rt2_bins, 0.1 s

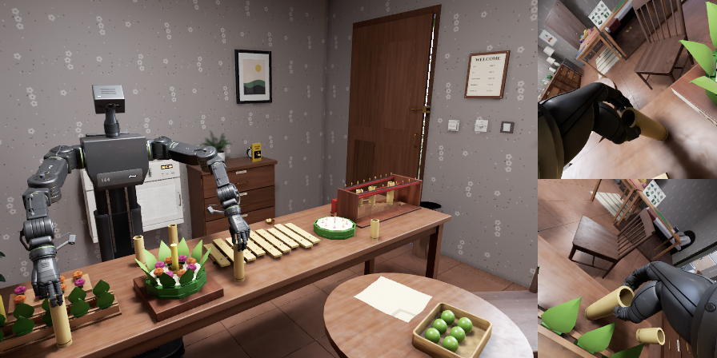R 753 -295 929, 1 -1 -100, 100 3 1, 30, tips 13 18 104, 20 61 105, 5 61 105, -8 34 53, -18 33 48. L 725 288 920, 0 0 -100, -100 -3 0, 29, tips 13 -20 104, 19 -61 105, 5 -62 105, -8 -34 53, -18 -33 48. Base. Camera 1788 -241 1488, -82 52 -25, 54 84 -1

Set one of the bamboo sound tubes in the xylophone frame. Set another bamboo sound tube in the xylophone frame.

0 127 128 139 128 128 128 205 128 129 127 128 127 128 128 127 127 128 128 127 129 128 127 128 128 139 128 128 128 210 128 128 128 128 129 128 128 129 128 128 128 127 129 128 127 128 128 128
